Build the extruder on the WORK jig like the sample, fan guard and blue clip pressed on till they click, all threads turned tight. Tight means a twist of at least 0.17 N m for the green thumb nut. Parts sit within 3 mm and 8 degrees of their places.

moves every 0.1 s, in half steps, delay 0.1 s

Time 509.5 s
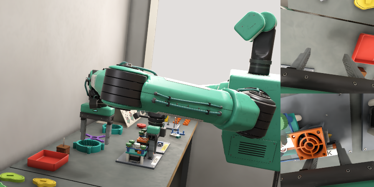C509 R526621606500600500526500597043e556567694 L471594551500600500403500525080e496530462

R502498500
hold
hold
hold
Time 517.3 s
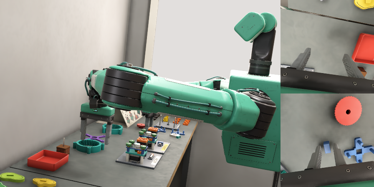C509 R526622713501600501549499587026e617554719 L471594552500600500403500525080e496531462

R500498498500500500500
hold
hold
R502498499500500500495
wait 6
R502472499
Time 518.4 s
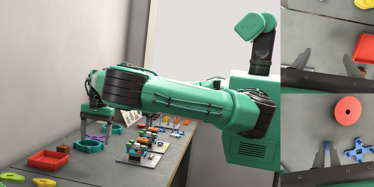C509 R526622713501600501549499587013e617554719 L471594552500600500403500525080e496531462

R503442497500498500500
R501414486500490500500
R502402474500478500500
R501402451500458500500
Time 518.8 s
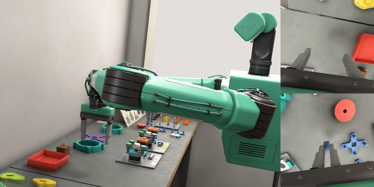C509 R526609712501600501544499590013e618552719 L471594552500600500403500525080e496531462

R502416429500438500500e482484500
R503436406500418500500e471484499
R502456394500404500500
R504476388500398498500
